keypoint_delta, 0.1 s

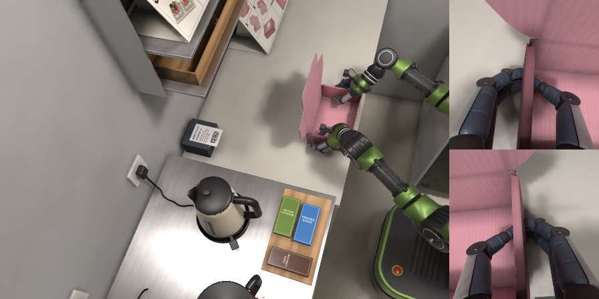R 236 1356 904, -61 76 23, 34 -1 94, 6, tips 0 -16 142, 12 6 147, -12 7 147. L 132 1360 697, -61 76 21, 33 1 94, 4, tips 0 13 141, 12 -8 146, -12 -8 145. Base. Camera 1386, -14 88 45, 99 16 0

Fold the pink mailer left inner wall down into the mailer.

R499496497494498494497498503t500496500i500501499m500501499 L500506503501502496504502505t500493497i500516493m500514494 B500500500
